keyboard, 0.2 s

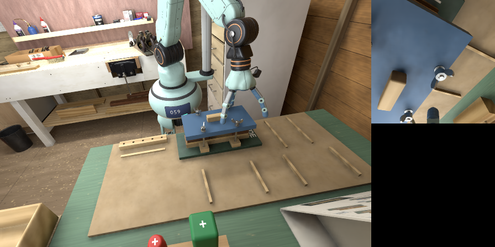R 152 364 515, 2 99 -17, 12 -17 -98, 142, tips 0 -86 145, 71 41 146, -71 41 147. Base. Camera 522, -7 61 79, 99 11 0

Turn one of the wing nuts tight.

> a8 f1 s16
